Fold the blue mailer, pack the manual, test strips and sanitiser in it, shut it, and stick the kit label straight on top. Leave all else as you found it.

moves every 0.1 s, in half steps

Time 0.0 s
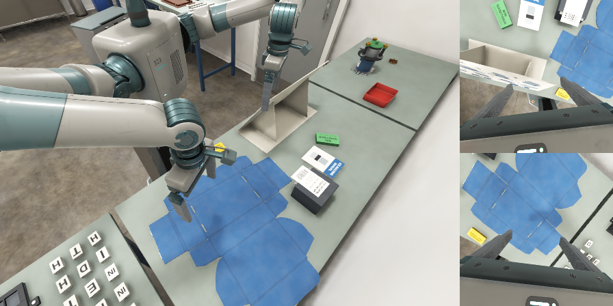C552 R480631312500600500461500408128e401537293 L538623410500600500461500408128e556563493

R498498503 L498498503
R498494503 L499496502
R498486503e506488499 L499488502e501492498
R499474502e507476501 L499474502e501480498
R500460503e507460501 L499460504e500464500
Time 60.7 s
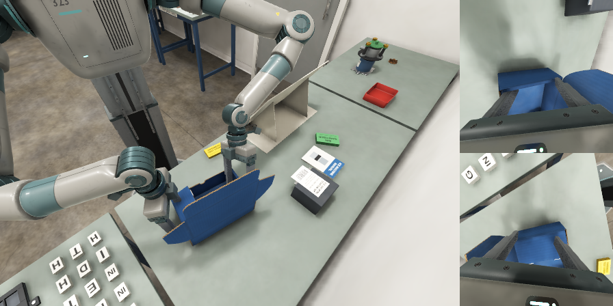C552 R459659309512599499486502599097e369605298 L509669338506586450566459437099e553572431

R538530512484512515500
R522534504482510519500
R510534499478506509500
R502530496470502497500e508506506
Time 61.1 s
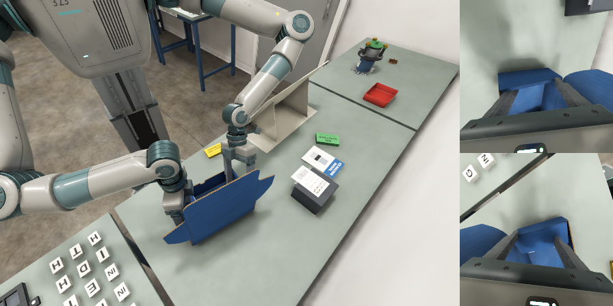C552 R465664312502599489491511599097e381605302 L509669338506586450566459437099e553572431

R495528494465492486500e482498492
R490526492465482483500e472496487
R488524492469472487500
R486522494475468493500
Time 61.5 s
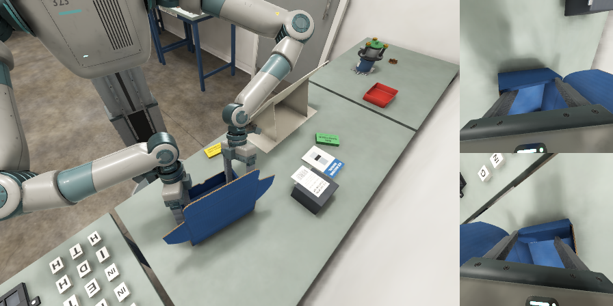C552 R465667311512595470486532594098e378605300 L509669338506586450566459437099e553572430

R485522495483470502500
R486522497493472507500
R490530498501478510500
R492538500508480512500
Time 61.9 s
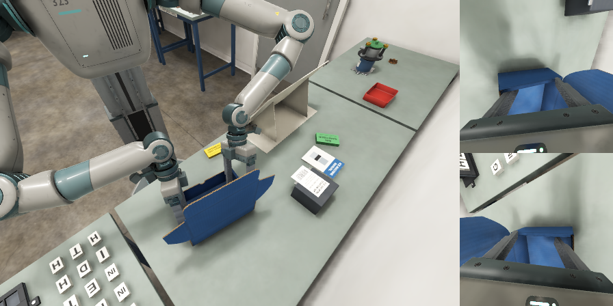C552 R464668311516591463473540587099e376604299 L509669338506586450566459437099e553572430

R492538500
hold
R492526497501496504500
R492520494493496498500
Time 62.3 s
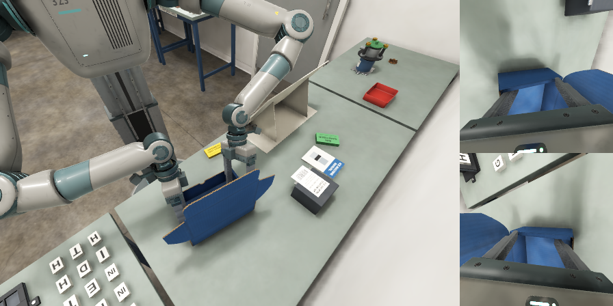C552 R464669311517591463469541586099e376604299 L509669338506586450566459437100e552572430

R493514493485496492500
R492508491481494491500e489498494
R485502489485488498500e492478483
R479496489493486504500e496462471
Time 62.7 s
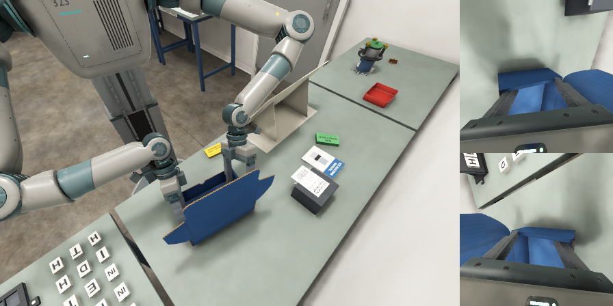C552 R464670310522586454470551581098e375604299 L509669338506586450566459437099e553572431

R474492489505488512500
R475490490513492515500
R478498493518494516500
R480514496516496515500
